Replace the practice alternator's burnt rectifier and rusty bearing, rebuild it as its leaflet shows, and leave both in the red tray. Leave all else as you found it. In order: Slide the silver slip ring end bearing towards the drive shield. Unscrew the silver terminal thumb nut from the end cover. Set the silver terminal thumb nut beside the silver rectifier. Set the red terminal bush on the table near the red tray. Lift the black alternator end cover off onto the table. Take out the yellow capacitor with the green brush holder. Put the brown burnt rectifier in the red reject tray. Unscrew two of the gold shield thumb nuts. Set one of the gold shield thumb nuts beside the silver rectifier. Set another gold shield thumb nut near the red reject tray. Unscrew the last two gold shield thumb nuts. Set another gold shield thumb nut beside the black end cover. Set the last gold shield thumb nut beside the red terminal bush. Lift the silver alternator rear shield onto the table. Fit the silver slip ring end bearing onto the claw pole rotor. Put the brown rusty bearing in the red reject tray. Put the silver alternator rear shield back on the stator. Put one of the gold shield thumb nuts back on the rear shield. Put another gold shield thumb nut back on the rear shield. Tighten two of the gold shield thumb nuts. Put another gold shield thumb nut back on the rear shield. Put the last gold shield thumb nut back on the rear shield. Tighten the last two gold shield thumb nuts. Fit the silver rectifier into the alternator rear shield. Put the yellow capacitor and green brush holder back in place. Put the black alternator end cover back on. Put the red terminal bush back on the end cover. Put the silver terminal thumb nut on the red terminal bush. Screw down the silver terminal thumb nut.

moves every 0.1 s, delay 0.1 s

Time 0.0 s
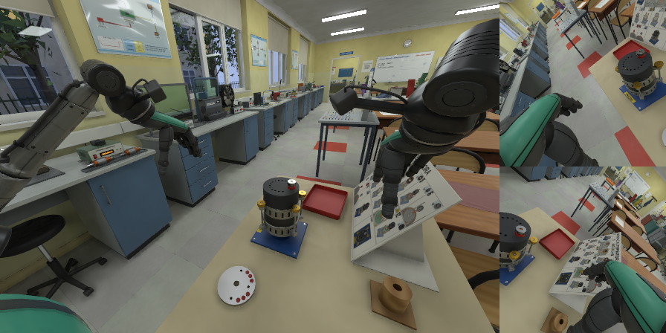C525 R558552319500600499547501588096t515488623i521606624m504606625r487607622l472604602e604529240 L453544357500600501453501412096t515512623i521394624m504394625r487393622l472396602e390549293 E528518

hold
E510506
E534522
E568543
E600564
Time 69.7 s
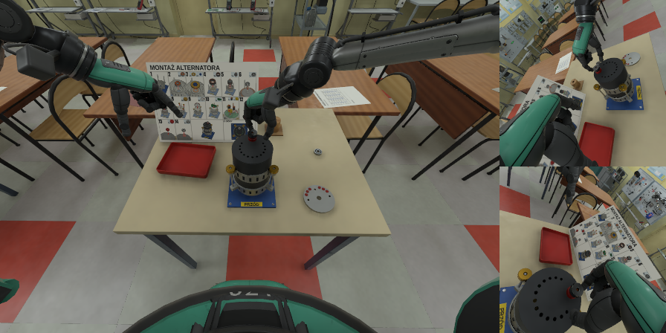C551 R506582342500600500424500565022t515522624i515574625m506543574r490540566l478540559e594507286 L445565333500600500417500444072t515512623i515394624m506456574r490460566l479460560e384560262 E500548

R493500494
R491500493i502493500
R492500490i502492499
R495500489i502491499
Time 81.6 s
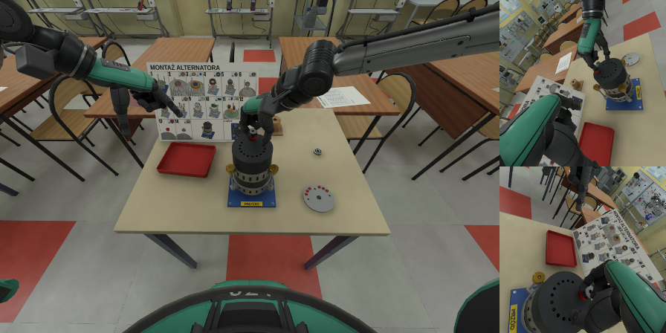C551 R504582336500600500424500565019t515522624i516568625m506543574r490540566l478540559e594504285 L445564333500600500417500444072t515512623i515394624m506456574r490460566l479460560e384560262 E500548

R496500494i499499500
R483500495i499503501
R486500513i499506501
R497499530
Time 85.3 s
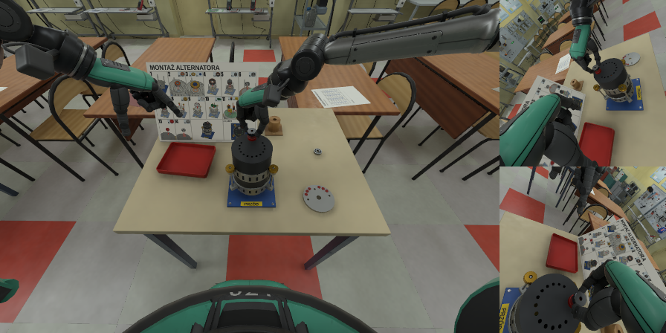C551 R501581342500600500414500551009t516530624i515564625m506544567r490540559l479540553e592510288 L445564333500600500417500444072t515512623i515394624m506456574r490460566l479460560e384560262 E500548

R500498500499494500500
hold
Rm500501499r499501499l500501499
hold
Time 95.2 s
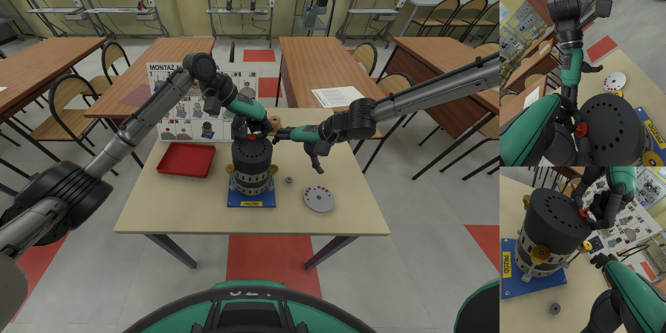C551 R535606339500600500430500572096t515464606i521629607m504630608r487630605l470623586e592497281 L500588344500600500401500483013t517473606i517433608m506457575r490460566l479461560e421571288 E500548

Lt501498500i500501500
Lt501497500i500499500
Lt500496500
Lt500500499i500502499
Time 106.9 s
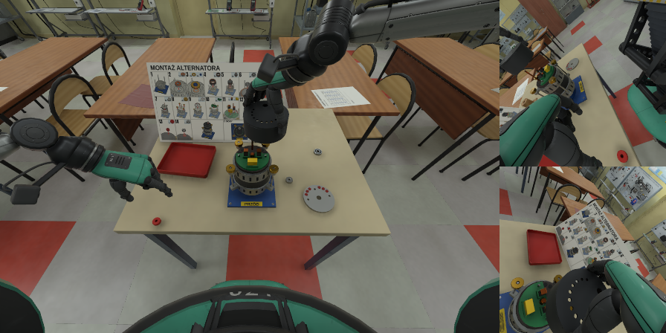C551 R510571343500600500436500577096t515486621i521608622m504607625r487604622l472603603e596503282 L439599307499600501401500487051t515499625i515409625m506457574r490460566l479461559e371539235 E500548

R538508538501501501500 L541471514500503499500t500489500i500513500e517443541
R532522532e503510502 L541471514500503498500t500487500i500506500e521459538
R525536525e499512506 L540471514500503499500i500505500
R517545518501500501500t497513503i499492503m502490502r501494502e496513509 L541472514500503499500t500499500i500503500
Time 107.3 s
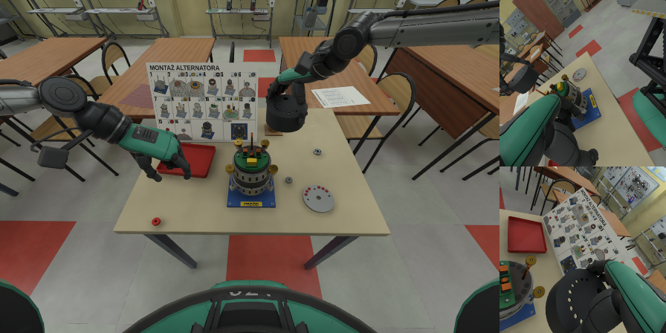C551 R525578359498600500437499577096t515486621i521608622m504607625r487604622l472603603e600509282 L456586313499600500400499491031t515485624i515422625m506457574r490460566l479461559e378512253 E500548

R513552513e493513511 L543474514500503499500t500495499i500511499m500500499r500500499l500500499
R510553510e491514512 L545478515500503499500t500498500i500502500m500500501r500500501l500500501
R509553509500500501500t498514503r501496501e485511515 L547483515500503499500t500493499i500505499m500499500r500500499l501500500e528492533
R508550508e478504516 L548490516501503499500t500500501i500496501m500500501r500500501l501500501e527503535
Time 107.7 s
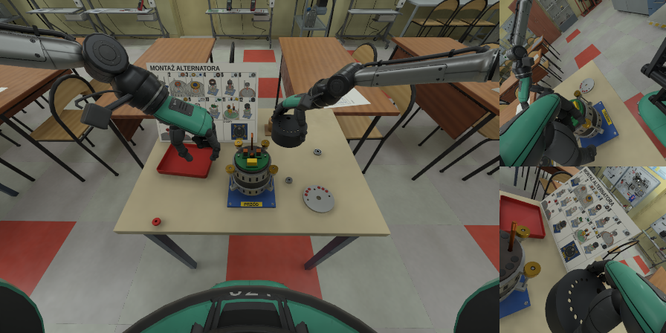C551 R531600364497600500436498577096t514485621i521608622m505607625r488604622l472603603e598516286 L475576319499600500400499496024t515481624i515428625m506457574r490460566l478461559e390501267 E500548

R506533506e481498512 L545495516501502499500t500501500e528505533
R503514502 L529498510
Lt500501500
R499499498501500500500
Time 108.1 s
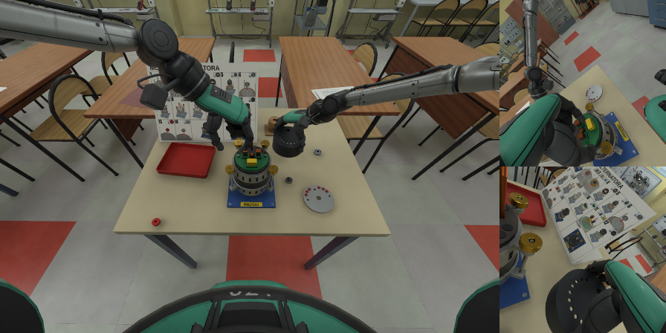C551 R533612366496600500437498577096t514486621i521608622m505607625r488604622l472603603e591517291 L490574324499600500400499499025t515481624i515425626m506457574r490460566l479461560e401501279 E500548

L499499498500500499500
Rt499513503i498492503m500490501
L500500501
hold
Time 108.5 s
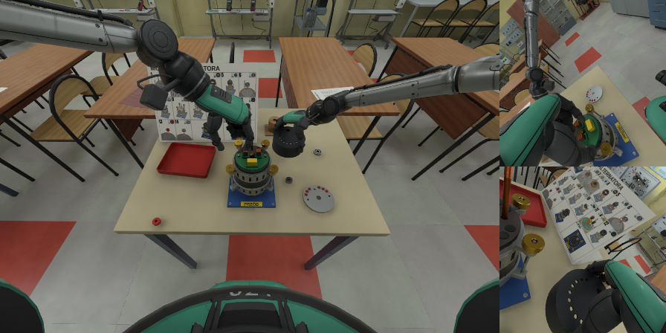C551 R533612366496600501437497577096t515486621i521609622m504607625r488604622l472603603e591517291 L490574324500600500400500498026t515481624i515425626m506457574r490460566l479461560e401502280 E500548

L500500501
L500500500500501500500
L503500501
R500499500 L519502507500501499500
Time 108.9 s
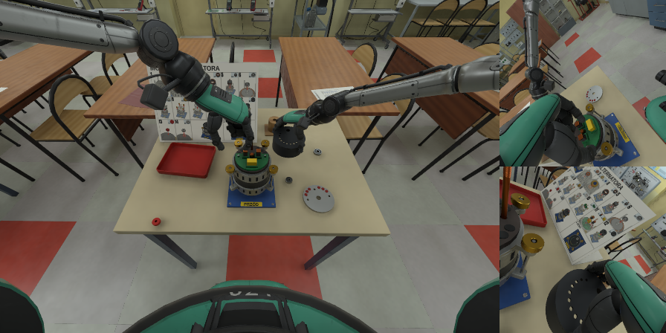C551 R533612366496600501437497577096t515485621i521609622m504607625r487604622l472603603e591517291 L490574324500600500400500499026t515481624i515425626m506457574r490460566l479461560e401502280 E500548

L533507511500502500500e524510523
L527518508500502500500
L512524504
L502516501
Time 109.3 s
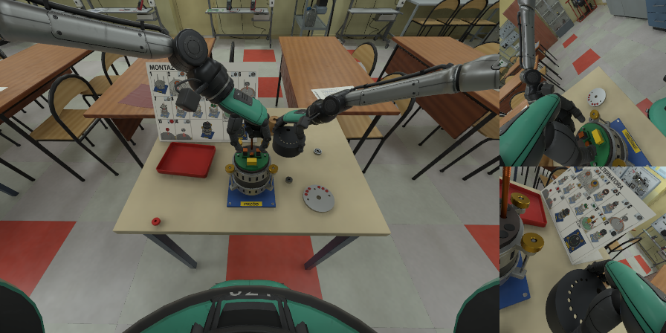C551 R533612366496600501437497577096t515485621i521609622m504607625r487604622l472603603e590517291 L500579327500600499400500502026t515481624i515425626m506457574r490460566l479461560e408505287 E500548

hold
L499501498
L500500499
R502498499
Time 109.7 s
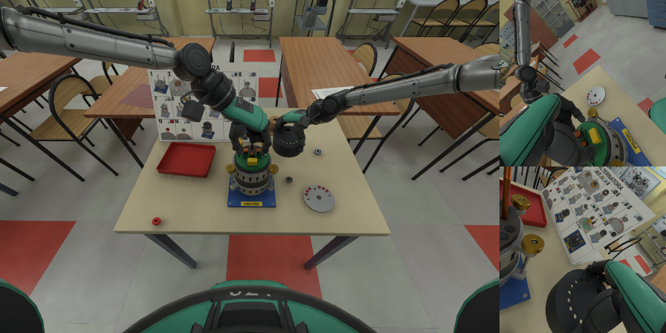C551 R533612366496600501437497577096t515485621i521609622m504607625r487604622l472603603e591517291 L500582328501600500400501501026t515481624i515425626m506457574r490460566l479461560e409507289 E500548

R509490497500500499500
R518480493500500498500
R528472488499500498500
R536470483499500498500
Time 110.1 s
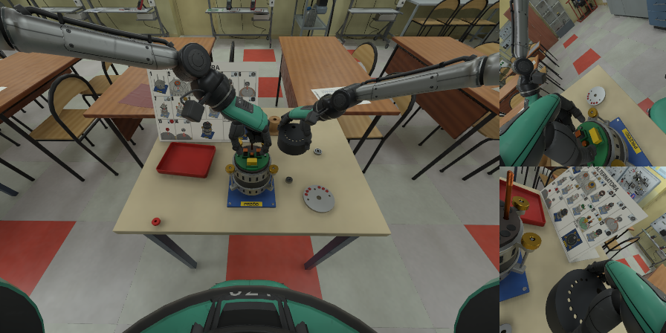C551 R539606364498600501437498577096t515485621i521610622m504607625r487604622l472603603e594514288 L500582327501600500400501501026t515481624i515425626m506457574r490460566l479461560e409507288 E500548

R541474480500500498500
R544479477e532494464
R545483476r500495501e533502461
R545484475
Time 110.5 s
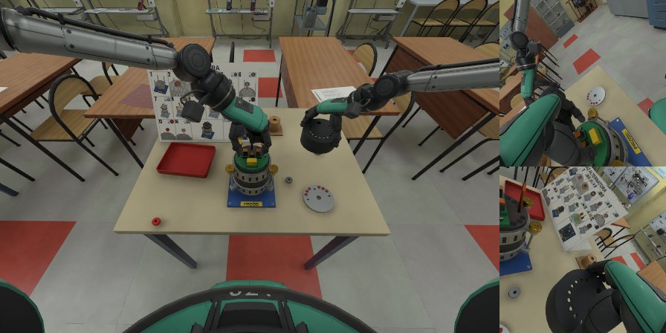C551 R556596355500600501437499577096t515485621i521610622m504607625r487604622l472603603e608510274 L500582328501600500400501501026t515481624i515425626m506457574r490460566l479461560e409507288 E500548

R545486475
R544486475
R538487478
R530490483
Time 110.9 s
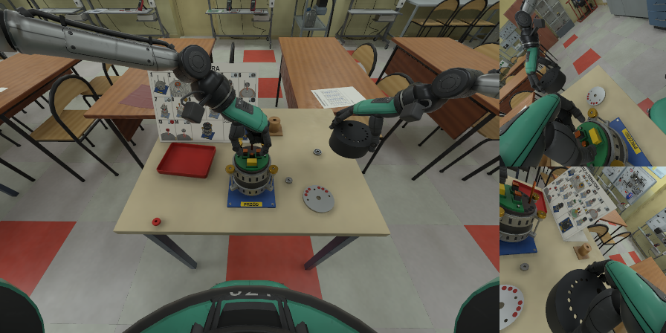C551 R575590345500600501437499577096t515485621i521610622m504607625r487604622l472603603e621516255 L500582328501600500400501501026t515481624i515425626m506457574r490460566l479461560e409508289 E500548

R516495491
R505499497
hold
hold
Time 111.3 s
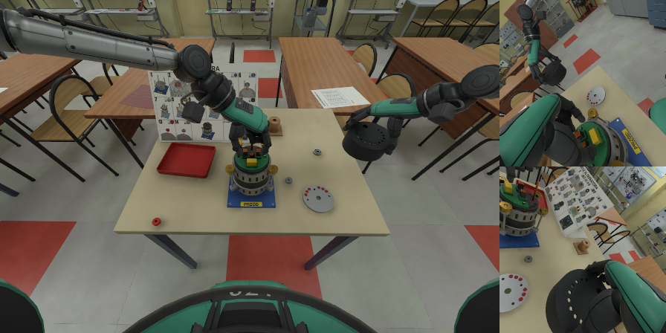C551 R581588342500600501437499577096t515485621i521610622m504607625r487604622l472603603e625522247 L500582328501600500400501501026t515481624i515425626m506457574r490460566l479461560e409507289 E500548

R500499500499500500500
R502499499
R506499499500502500500
R511499500500503500500
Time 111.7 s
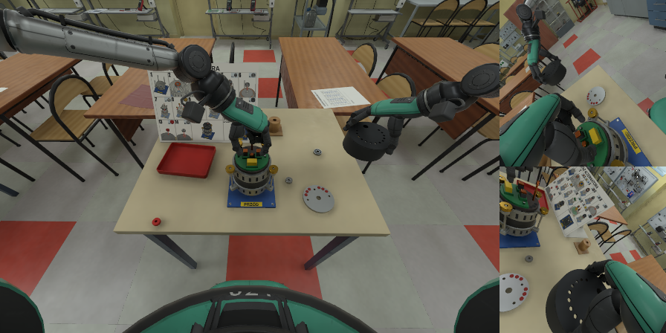C551 R582588342500600500437500577096t515485621i521610622m504607625r487604622l472603603e625521247 L500582328501600500400501501026t515481624i515425626m506457574r490460566l479461560e409507289 E500548

R515499499500504500500e502503493
R519500499500506500500e503505490
R522501498500507500500e503507489
R524502497500507499500e503509489
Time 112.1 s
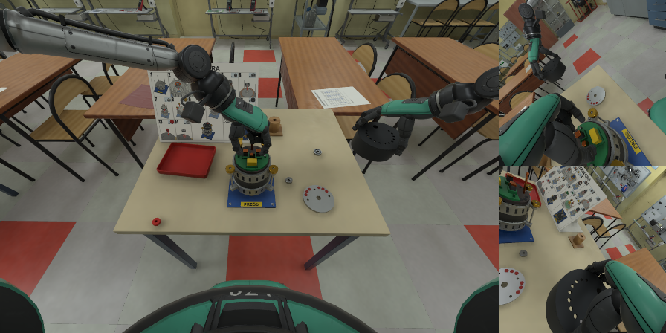C551 R589588341500600500443500582096t515485621i521610622m504607625r487604622l472603603e626523244 L500582328501600500400501501026t515481624i515425626m506457574r490460566l479461560e409507289 E500548

R524504497500508499500e503512488
R523507497500509500500e502514490
R520510498500508500500e502511492 Le500499499
R515511498500507500500e501515495
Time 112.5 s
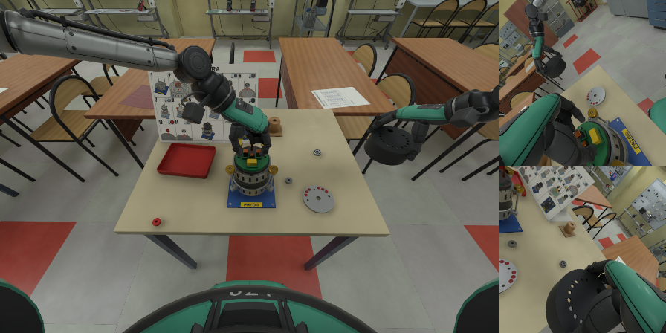C551 R599591340500600500453500588096t515485621i521610622m504607625r487604622l472603603e627529239 L500583328501600500400501501026t515481624i515425626m506457574r490460566l479461560e409508289 E500548

R508507499e501527494 Le499504501
R501505501500502499500e499531497
R497511504500503499500t497514502m502490501r502494501e498527503
R491516508500503500500e496526508
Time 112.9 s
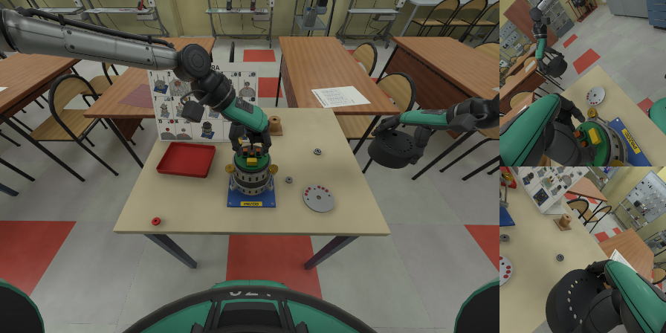C551 R601594341500600500459500591096t515485621i521610622m504607625r487604622l472603603e627538237 L500582327501600500400501501026t515481624i515425626m506457574r490460566l479461560e409508289 E500548

R483518511e494527512
R474516515e492526518
R468511518500498500500e490524522
R462508519500496500500i499490503m501488501e488522526
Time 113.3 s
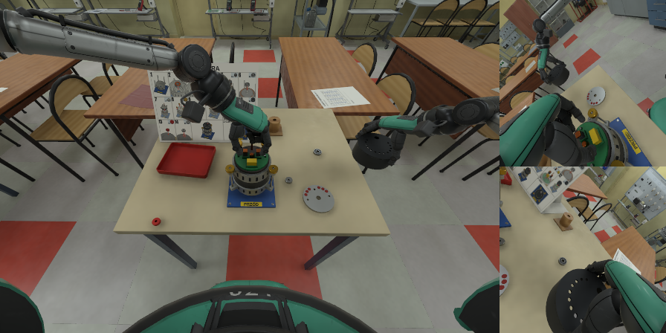C551 R593602346500600499460500592096t515487622i521610622m504608625r487605622l472603603e625550242 L500582328501600500400501501026t515481624i515425626m506457574r490460566l479461560e409508289 E500548

R458503521501494500500e487516529
R456499521501493500500e485512531
R455494520501493500500e484509532
R455491519501493500500e483504532
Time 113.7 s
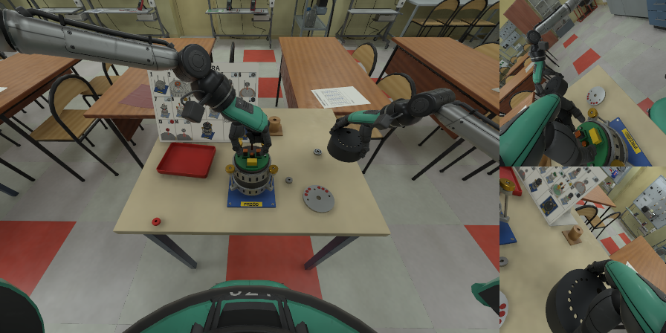C551 R575603355500600499452500588096t515486621i521609622m504607625r488604622l472603603e619558255 L500582328501600500400501501026t515481624i515425626m506457574r490460566l479461560e409508289 E500548

R458490518500493500500e483501531
R461487517500493500500e484497528
R465487513500493500500e485495525
R469486512501494500500e487493521
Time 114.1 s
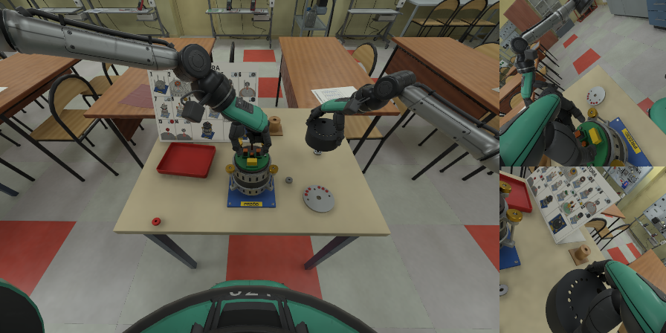C551 R557598363500600499443501582096t515486621i521609622m504607625r488604622l472603603e611559269 L500582328501600500400501501026t515481624i515425626m506457574r490460566l479461560e409508289 E500548

R475488509501495500500e488493518
R481490507500496500500e491495513
R486491505e493495510
R491495503501499501500e496497506
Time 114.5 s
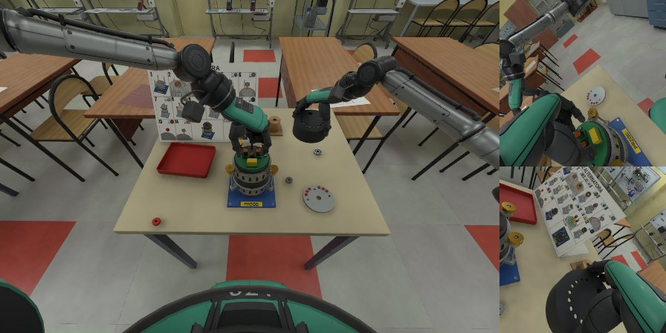C551 R547594367501600499437501578096t515486621i521609622m504607625r488604622l472603603e606556277 L500582328501600500400501501026t515481624i515425626m506457574r490460566l479461560e409508289 E500548

R496496501501499501500
hold
hold
R501500500
hold
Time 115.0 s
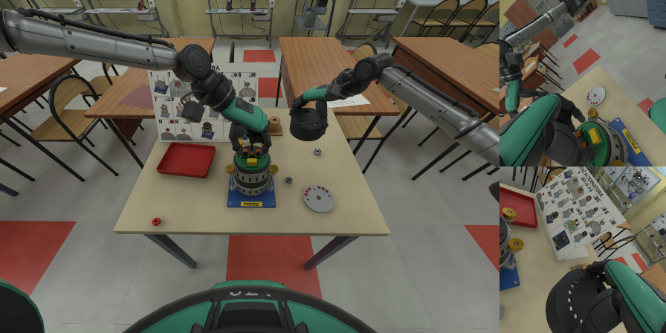C551 R545593367500600500436500577096t515486621i521609622m504607625r488604622l472603603e605555278 L500582328501600500400501501026t515481624i515425626m506457574r490460566l479461560e409508289 E500548

R496508500 L500493500
R490520500500500501500 L500484500
R484532501500500502500 L501485500
R481539501500501502500 L502493501
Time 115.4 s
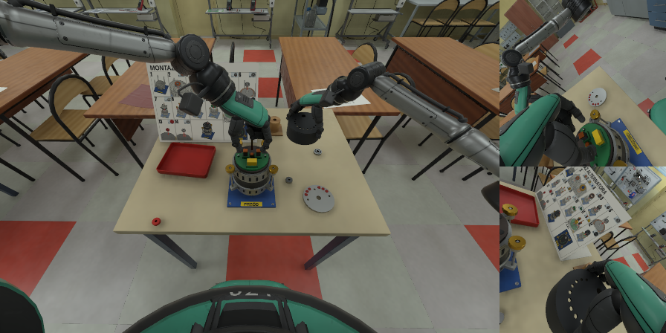C551 R542599367499600500436499577096t515486621i521609622m504607625r488604622l472603603e604557279 L500578328501600500400501501026t515481624i515425626m506457574r490460566l479461560e409507288 E500548

R481543501500501502500t498513502i499492502r500494502 L501505501500500501500
R483542501501500502500 L500515500e500509504
R489538500 L500514499
R495532500 L500507499
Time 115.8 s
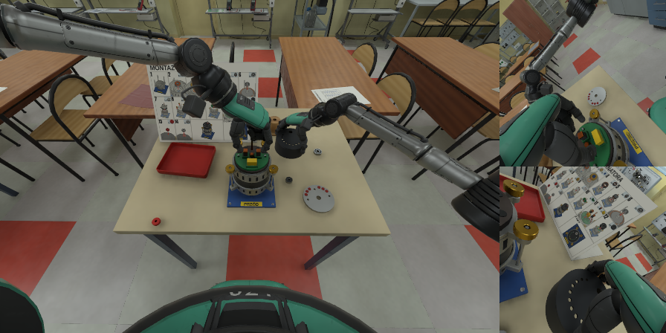C551 R534617368496600500437497577096t515487621i521609622m504607625r487604623l472603603e599564279 L501581328500600500400500501026t515481624i515425626m506457574r490460566l479461560e409507289 E500548

R499524500
R500516499
R500510500
R500508500 L500499500
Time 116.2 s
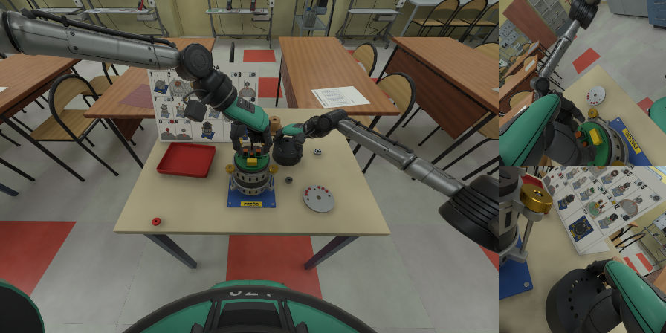C551 R534627368496600500437497578096t515487621i521608622m504607625r487604623l472603603e596569279 L501582328500600500400500501026t515481624i515425626m506457574r490460566l479461560e409509289 E500548

R500505500
hold
hold
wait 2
R500501499 L500507500
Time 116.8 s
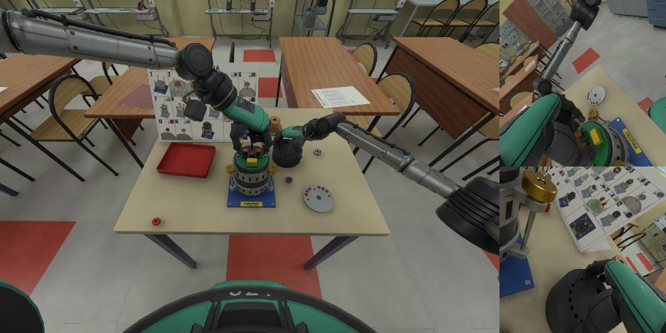C551 R534629368496600500437497577096t515487621i521608622m504607625r487604623l472603603e596569279 L501582328500600500400500501026t515481624i515425626m506457574r490460566l479461560e409509289 E500548

L500514499500499500500
R500501500 L500516499e499509503
L500513500e498511503
L500511500
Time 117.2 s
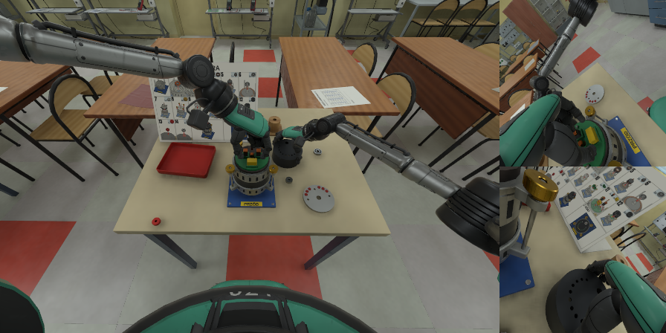C551 R534629368496600500437497578096t515487621i521608622m504607625r487604623l472603603e595570279 L501587328500600500400500501026t515481624i515425626m506457574r490460566l479461560e409511290 E500548

L500509500
L500506500
hold
Rt497513503m501488502r502495501
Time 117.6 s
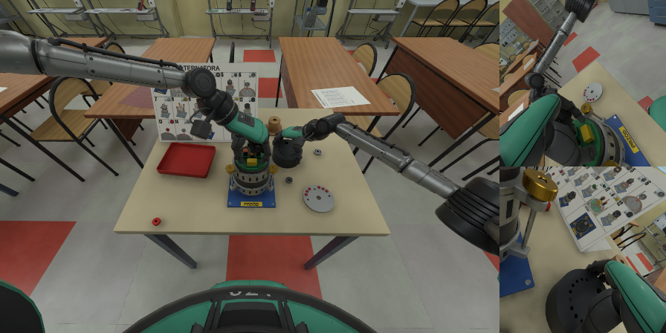C551 R534629368496600500437497578096t515486621i521608622m504607625r487604623l472603603e595570279 L501591328500600500400500501026t515481624i515425626m506457574r490460566l479461560e409514291 E500548

hold
Lt500497500i500504500
Lt500495500i500506500
Lt500495500
Lt500495500i500506500
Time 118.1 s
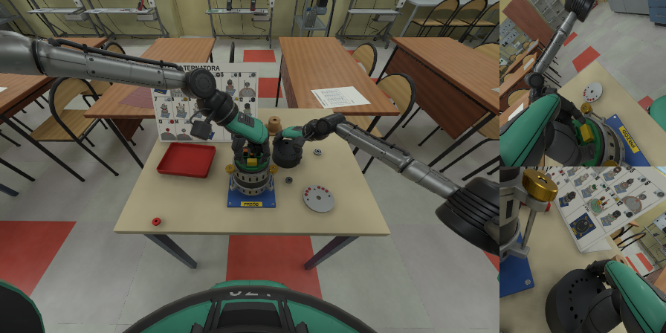C551 R534629368496600500437497578096t515485621i521608622m504607626r488604623l472603603e595570279 L501591328500600500400500501020t515478624i515429626m506457574r490460566l479461560e409514291 E500548

Lt500496500i500506500
Lt500496500i500506500
Lt500496500i500506500
Lt500495500i500501500
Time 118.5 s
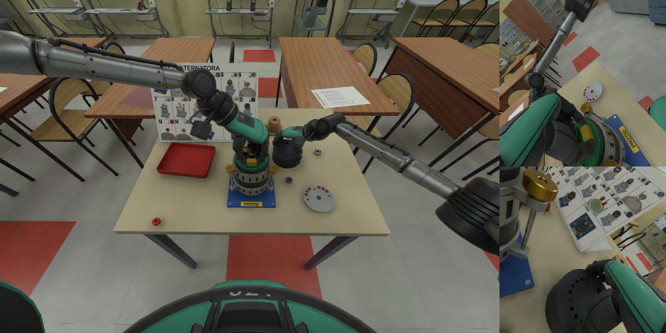C551 R534629368496600500437497578096t515486621i521608622m504607626r488604623l472603603e595570279 L501591328500600500400500501013t515474625i516435626m506457574r490460566l479461560e409514291 E500548

Lt500495499i500507498r500500499
Lt501487496i502515495m500500497r500500497l500500498
Lt502479493i504523491
Rt499514503i499494502m500489501r500495501 Lt502478492i504524491m500500497r500500497l501500497
L500499500t502477493m500500497r500500497
L500495500m500500497r500500497l501500497
L500490500m500500497r500500497
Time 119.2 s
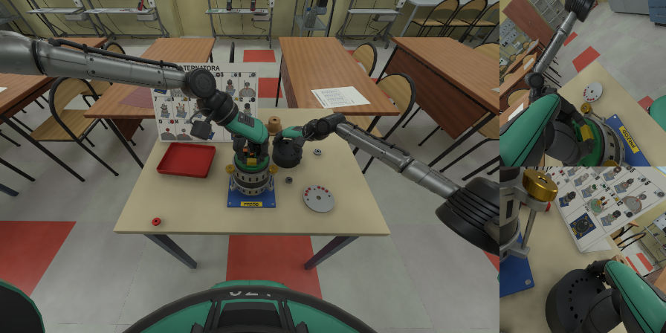C551 R534629368496600500437497577096t515486621i521608622m504607626r487604623l472603603e595570279 L501591328500600500400500501010t515472624i515437625m506457571r490460563l479461557e409514291 E500548

L500482500i504524491m500500497r500500497l500500498
L500478500m500500497r500499497l500500498
L500484499
L500493500m500500497r500499498l500499498
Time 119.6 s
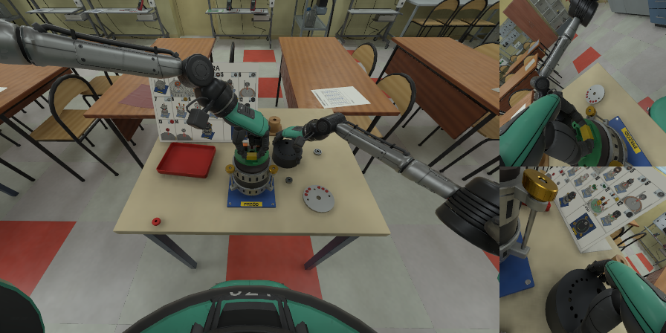C551 R534629368496600500437497577096t515486621i521608622m504607626r487604623l472603603e595570279 L501584328500600500400500501010t515472624i515437625m507456567r490460559l479461554e409511290 E500548

hold
hold
Lm500499498r500499499l500499499
L500498500
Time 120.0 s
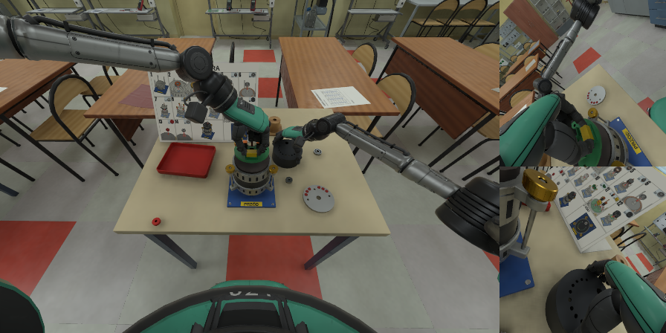C551 R534629368496600500437497577096t515486621i521608622m504607626r487604623l472603603e595570279 L501583328500600500400500501010t515472624i515437625m507456564r490459557l479460552e408510289 E500548

L500486500
L498473500t502477492m500499500r499499499l500499499
L485468500
L470472499
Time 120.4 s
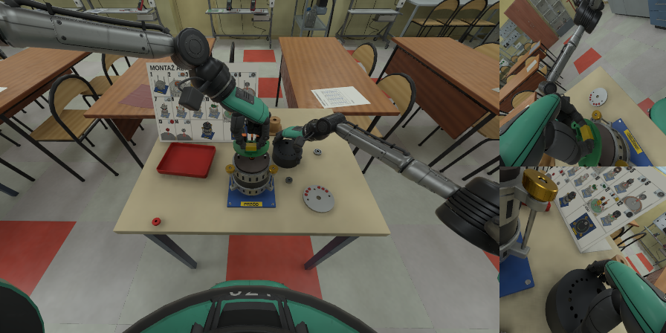C551 R534629368496600500437497577096t515486621i521608622m504607626r487604623l472603603e595570279 L500575328500600500400500501011t515472624i515437625m507455563r490458556l478458551e408508288 E500548

L457484499
Rt497513502m501489501r501495501 L449495499
L445501499e469507472
L446504498e472506471
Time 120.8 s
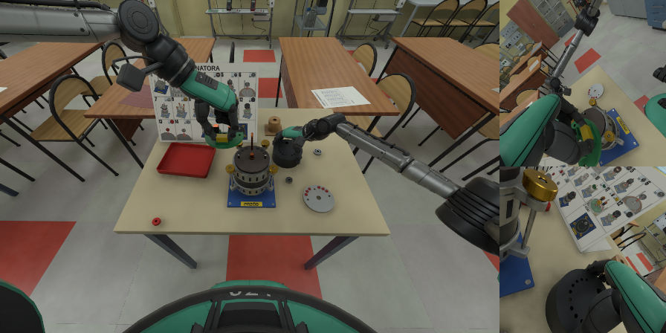C551 R534629368496600500437497577096t515486621i521609622m504607626r487604623l472603603e596570279 L481570327500600500400500500011t515472624i515437625m507455563r490458556l478458551e395509279 E500548

L448510498
L449517499
L450524499e483514479
L453528498e486511480
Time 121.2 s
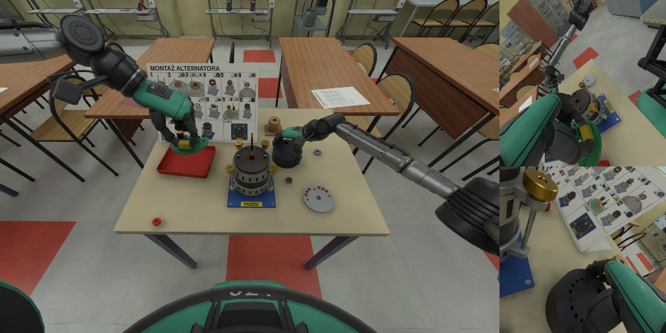C551 R534629368496600500437497578096t515487621i521609622m504607625r487604623l472603603e595570279 L458575327501600500400501500011t515472624i515437625m507455563r490458556l478458551e384514267 E500548

L454529498e488514483
L455529499e490510484
L455530498
L456528498
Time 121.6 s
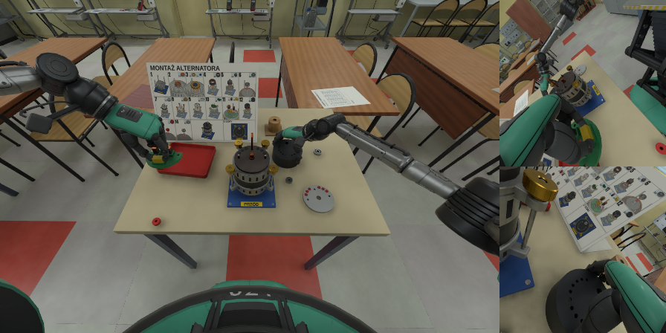C551 R534629368496600500437497578096t515486621i521609622m504607625r487604623l472603603e596570279 L438588326500600500400500500011t515472624i515437625m507455563r490458556l478458551e378520258 E500548

L462525499
L470520499e499503498
L483510500
hold
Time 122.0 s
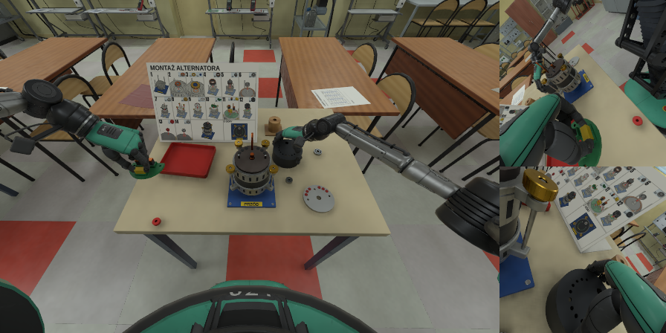C551 R534629368496600500437497578096t515486621i521609622m504607625r487604623l472603603e596570279 L423598325500600500400500500011t515472624i515437625m507455563r490458556l478458551e376523254 E500548

L500500500500501500500
hold
hold
L501511499501499500500
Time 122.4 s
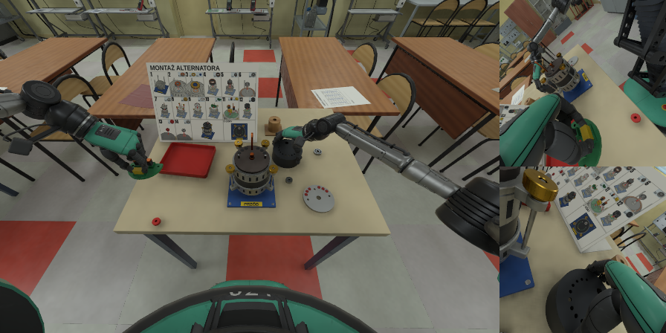C551 R534629368496600500437497578096t515486621i521609622m504607625r487604623l472603603e596570279 L422598325500600500400500501011t515472624i515437625m507455563r490458556l478458551e376523254 E500548

L501524499502499500500
L501535498504500500500e502503506
L501541498505500499500e502504507
L501541498504499499500e503507510
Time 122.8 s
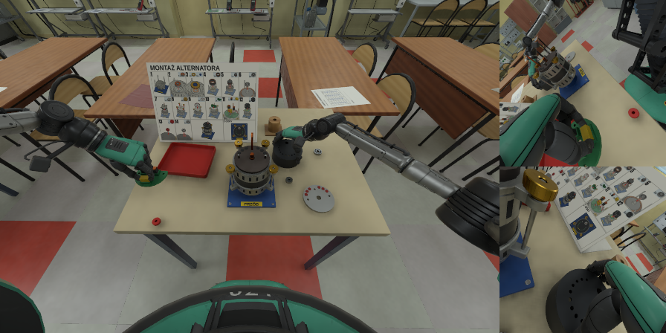C551 R534629368496600500437497578096t515486621i521609622m504607625r487604623l472603603e596570279 L423610325500600504400500501011t515472624i515437625m507455563r490458556l478458551e376524256 E500548

L500537499503499500500e504506512
L500531500e506504513
L500526499e506505513
L499518499e504503508
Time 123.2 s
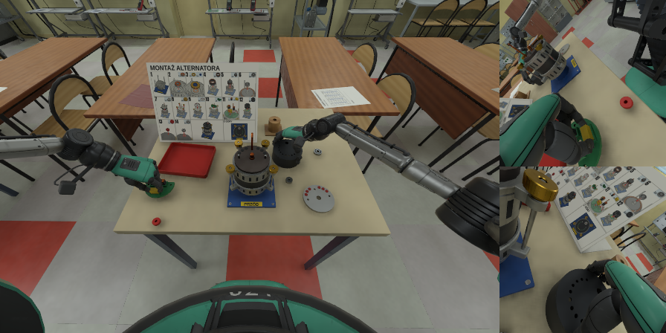C551 R534629368496600500437497578096t515486621i521609622m504607625r487604623l472603603e596570279 L423625325501600507400501500011t515472624i515437625m507455563r490458556l478458551e378527261 E500548

Rt496513503i500492503 L500510500e503501506
L500507500e504499508
L500507500e504498507
Le502498503
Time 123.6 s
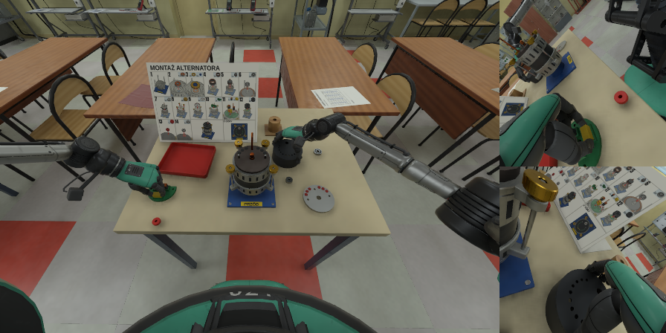C551 R534629368496600500437497578096t514485621i521609622m504607626r487604623l472603603e596570279 L423630325501600507400501500011t515472624i515437625m507455563r490458556l478458551e380527265 E500548

L500502500
hold
Rt499514502
R500501500t499510502i499494502m501492501r501496501 Lt501483495i503518494r500499500
Rt500503501i500498501m500497501r500499500 Lt500494499i501506499r500499500
Rt499498499i500499500m500500499r500500499 Lt500501500i500499500r500501500
Rt499498499i500500499m500501500r500501499l500502499 Lt500501500i500499500r500501500
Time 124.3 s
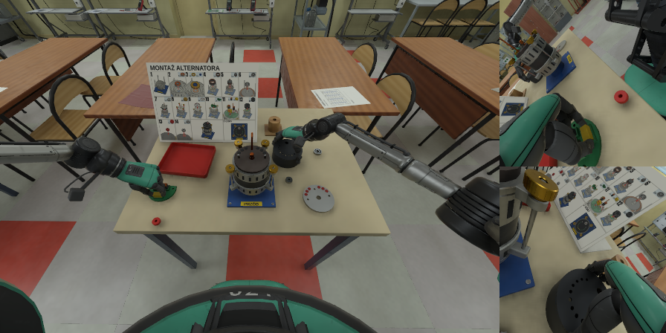C551 R534629368496600500437497578096t514485621i521611622m504608625r487605622l472603603e595570279 L423630325501600508400501500012t515472624i515436626m507455563r490457556l478458551e381527266 E500548

Rt499498499i500501499m500501499r500502499l500503498 Lt500502500i500498500
Rt500498499i500503499m500502499r500503499l500503498 Lt500502500i500498500
Rt500495497i500506496m500507495r500508496l500506496 Lt500505500i500494500m500501502r500500501l500501501
Rt501489494i500511493m500513491r500514492l500511492 Lt500510500i500489500m500499504r500501504l501503503
